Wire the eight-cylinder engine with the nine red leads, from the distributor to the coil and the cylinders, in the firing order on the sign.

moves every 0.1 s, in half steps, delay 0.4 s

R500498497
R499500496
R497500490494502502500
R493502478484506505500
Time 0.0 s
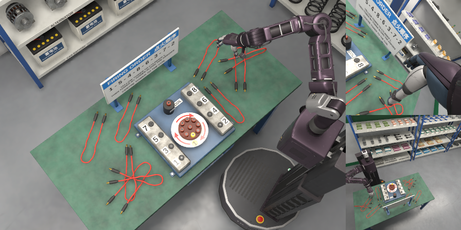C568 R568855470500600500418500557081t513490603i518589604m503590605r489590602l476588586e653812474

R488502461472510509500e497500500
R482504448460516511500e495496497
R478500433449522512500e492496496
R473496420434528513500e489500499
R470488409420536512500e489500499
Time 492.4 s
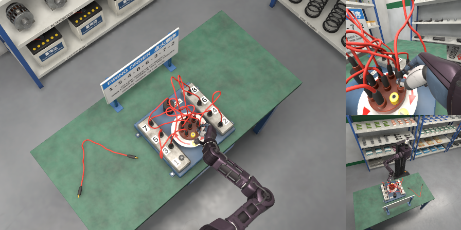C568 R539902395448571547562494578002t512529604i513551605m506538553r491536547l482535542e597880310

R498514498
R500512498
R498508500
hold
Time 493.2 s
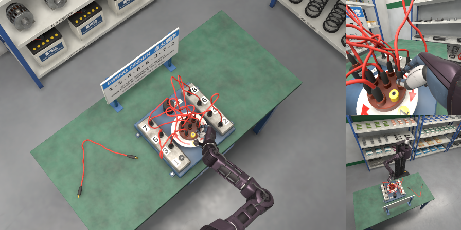C568 R539904395448571548562493578002t512529604i513551605m506538553r491536547l482535542e596882309

R498532500
R496530500t499523490i505476489
R496522500496500500500t498522490
R496520498t500523490i505477490
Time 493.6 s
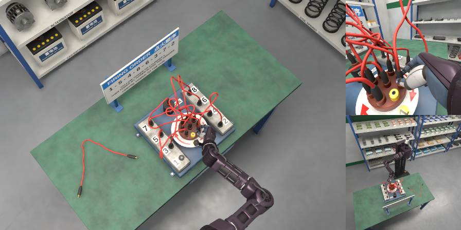C568 R539906395447570548562494578002t515529604i513551605m506538553r491536547l482535542e596882309

hold
hold
hold
R496510500
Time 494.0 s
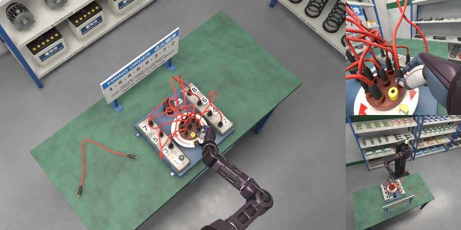C568 R539907395447570548562494578002t516530604i513551605m506538553r491536547l482535542e596883309

R498502500
R498496500
R498492500
R498492498
R498492498
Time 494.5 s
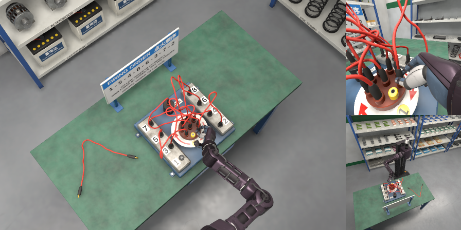C568 R539907395447570547562494578002t516530604i513551605m506538553r491536547l481535542e596882309

Rt502524489i504478490
R498494498
hold
Rt501513496i501488496
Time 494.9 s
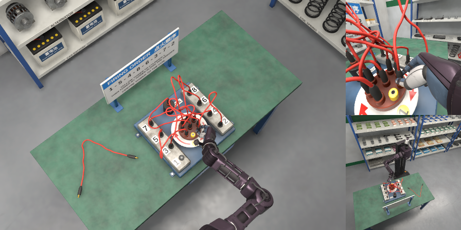C568 R539907395447571546562495578003t515529604i513551605m506538553r491536547l481535542e596882309

Rt500499500i499500500
Rt500498500i499502500
Rt501496500i500504500
hold
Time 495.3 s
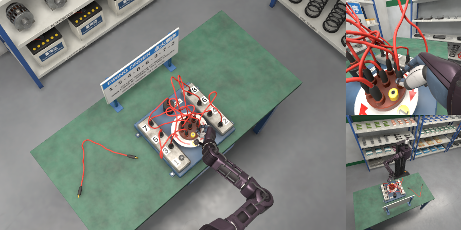C568 R539907395447571546562495578003t514529604i514551605m506538553r491536547l481535542e596882309

Rt500498500
Rt499498500i500499500m500499503r500499502l500499501
Ri500499500m500499506r500499503l501498504
R506492494t499499500m500498506r501497504l500499503
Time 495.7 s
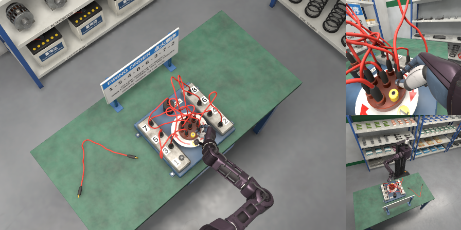C568 R539906395447571547562495578008t514526605i513554605m506538553r491536547l482535542e596882309

R518474484m500500504r500499505l501499505e518488486
R530454472t499500500m499501503e528482474
R536438460500498500500m500500502r500501503l501499503e534480464
R524426454500492500500t499496500i500504500m500500502r500500502
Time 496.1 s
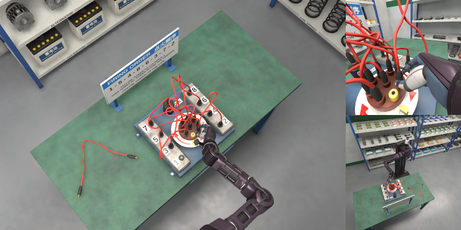C568 R539906395447571547562495578009t514524605i513555606m506537557r491535549l482534545e597882309

R496414450500482500500l500500501e518494478
R462410452500472500500m500500501r500500501l500500501e506490500
R432410454500462500500
R416412458500458500500
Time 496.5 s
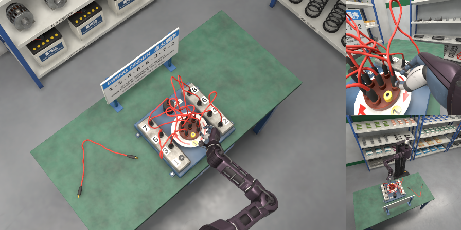C568 R545897389447571546562495579009t513524605i513555606m505536561r492534554l482533549e602878303

R408414459498458500500
R408416459498458500500
R406416457498456500500
R408416459500456500500
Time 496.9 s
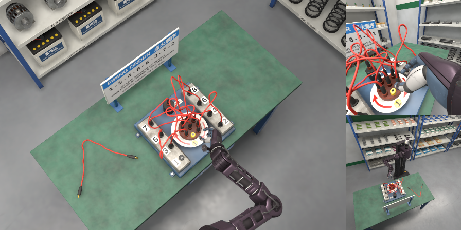C568 R537880380439571535545495589015t512520605i513559606m506536562r492534555l482533550e603875306

R410418459500458500500e466442560
R418426464500464502500e468442552
R430438468498468502500
R452458478498478500500
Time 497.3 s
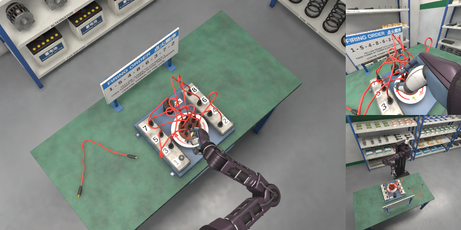C568 R520864372432571516519496598015t512520605i513559606m506536562r492534555l482533550e598866317

R476478488
hold
hold
hold
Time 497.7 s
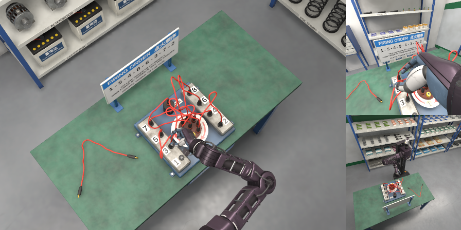C568 R505851365430571499496497600015t512520605i513559606m506536562r492534555l482533550e592856326

B504499500
B516495500
B532490500
R492504508500500500500 B544486500
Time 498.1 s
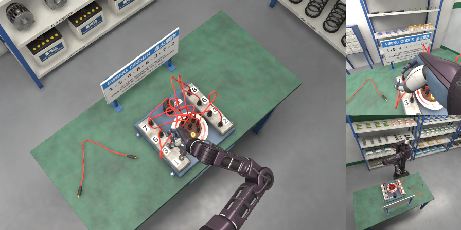C568 R503849364430571497493497600015t512520605i513559606m506536562r492534555l482533550e591856327

B548486500
B542488500
B528491500
hold
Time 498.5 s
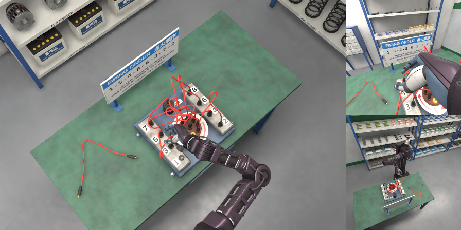C568 R497849372430571498493497600015t512520605i513559606m506536562r492534555l482533550e584856335

R508494488
hold
hold
hold
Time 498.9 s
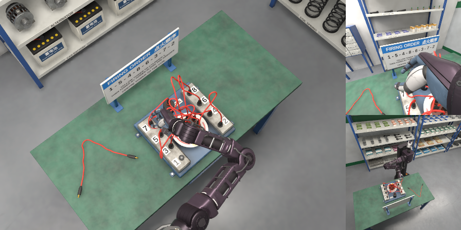C568 R487850384430571497493497600015t512520605i513559606m506536562r492534555l482533550e576856345

hold
hold
hold
R482512490500492500500
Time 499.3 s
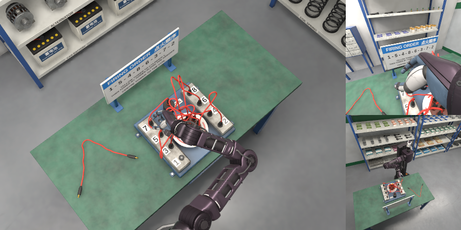C568 R489849382430571498493497600015t512520605i513559606m506536562r492534555l482533550e577856345

R464528482500484500500
R440546472500476500500
R430554468500470500500
R432550468500472500500
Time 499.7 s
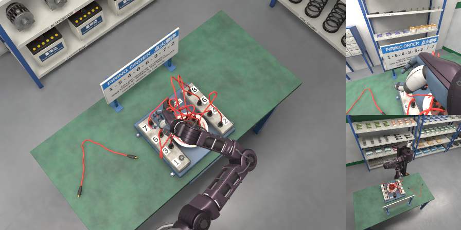C568 R488850382430571497492497600015t512520605i513559606m506536562r492534555l482533550e577856345

R448538476500478500500
R470522484500488500500
hold
hold
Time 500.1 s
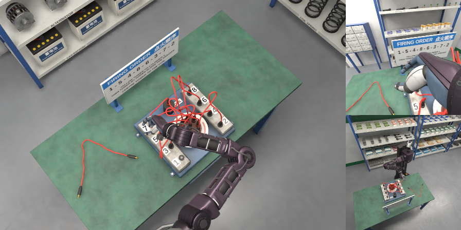C568 R476859376431571485475497597015t512520605i513559606m506536562r492534555l482533550e574854347

hold
hold
hold
hold
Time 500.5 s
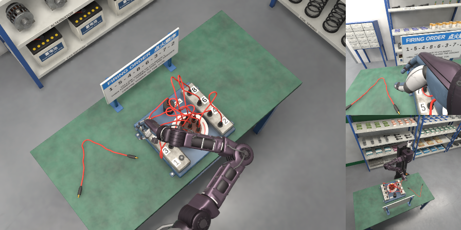C568 R473862375432571481470497595015t512520605i513559606m506536562r492534555l482533550e573853348

Re498516500
Re490526502
Re490532502
Re488530502
Re486534502
Re484538502
Re480542502
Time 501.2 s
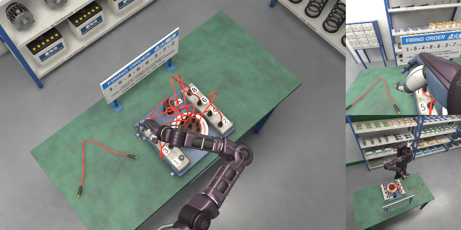C568 R473862375432571481470497595015t512520605i513559606m506536562r492534555l482533550e572856349

Re474546502
Re472554500
Re468550500
hold
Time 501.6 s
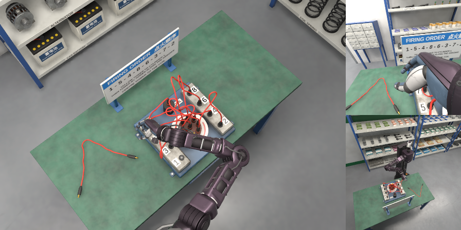C568 R473862375432571481470497595015t512520605i513559606m506536562r492534555l482533550e569863349

hold
hold
R480514490500490500500
R456532480498482498500e496482510
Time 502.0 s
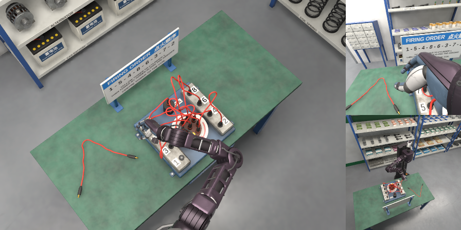C568 R473862375432571481470497595015t512520605i513559606m506536562r492534555l482533550e564871349

R426556468498470498500e490472518
R410570461498462498500e474472524
R400580455498456500500e446508524
R396582453498456500500e418552516
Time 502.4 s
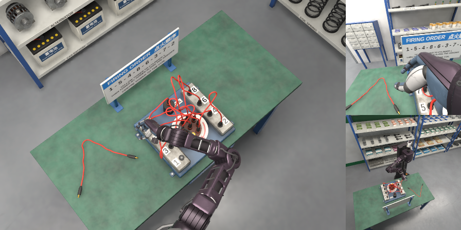C568 R471863374433571478466497594015t512520605i513559606m506536562r492534555l482533550e564870350

R390584451500454502500
R388582449500454500500
R388584447500454500500
R390582447500454500500
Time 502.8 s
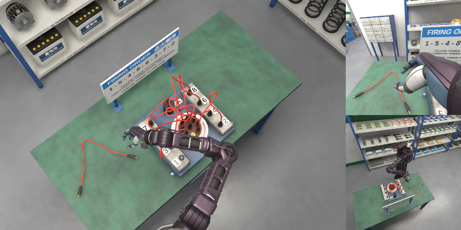C568 R455877366441571462445499583015t512520605i513559606m506536562r492534555l482533550e555871354

R390582447500454500500
R392582449500454500500
R392582449500454500500
R392586447500454500500
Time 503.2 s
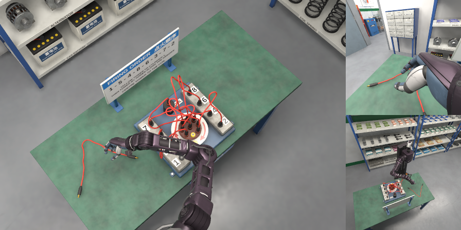C568 R435893356456571446422500563015t512520605i513559606m506536562r492534555l482533550e533885353

R402590447500456500500
R418594446502460500500
R448584454502470500500
R476566466502482500500
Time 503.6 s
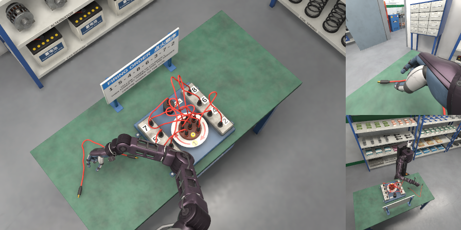C568 R415908346474571434407500537015t512520605i513559606m506536562r492534555l482533550e508890347

R496538484502492500500
R500514494
hold
hold
